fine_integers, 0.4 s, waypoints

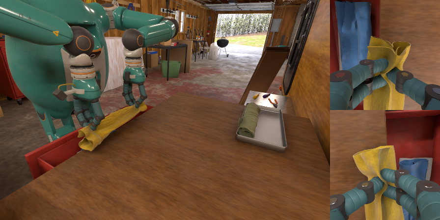R 380 -190 870, -1 0 -100, -100 -3 1, 0, tips 0 -10 144, 12 2 145, -12 2 144. L 376 15 869, 0 -1 -100, 100 3 0, 0, tips 0 10 144, 12 -3 145, -12 -4 144. Base. Camera 810 -473 1138, -47 78 -41, 85 53 3
37989,-18965,86976,22483,-21831,-33,0,0,-983,14362,1152,197,14534,-1152,217,14381,37579,1488,86934,21863,22498,-89,0,0,1009,14388,1151,-340,14519,-1152,-381,14411,0,0,0

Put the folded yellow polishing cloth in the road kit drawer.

30475,-13485,83840,22463,-21783,-124,0,0,1371,12924,1151,-1771,13378,-1152,-1365,13523,30036,7005,83725,21810,22623,14,0,0,-1448,12939,1152,1547,13438,-1152,1380,13523,2,0,0
